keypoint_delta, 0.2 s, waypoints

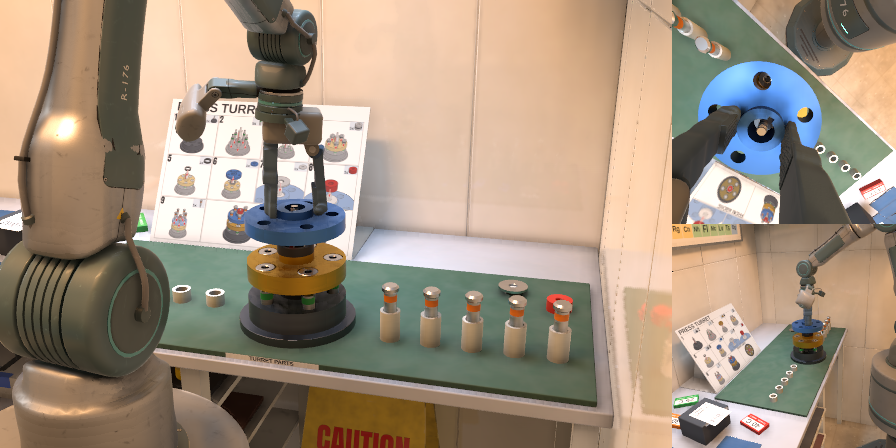R -92 359 1080, -7 100 0, -99 -7 -12, 54. Base. Camera 556, 0 34 94, 100 1 0

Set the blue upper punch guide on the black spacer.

R499503499493499500513501502 B500500500
